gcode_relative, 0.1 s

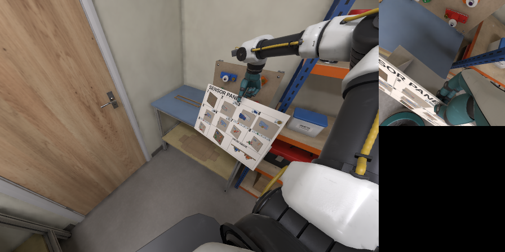R 412 -530 1224, -12 49 -86, 21 -84 -51, 0, tips 15 40 124, 23 52 125, 6 51 124, -10 43 56, -22 42 51. Base. Head -30 42. Camera 65 -49 1544, 64 -37 -67, -50 -87 0

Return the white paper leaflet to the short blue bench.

G91 G1 X-0.6 Y0.1 Z0.3
M100 (base) 22.1 -13.6 0.9
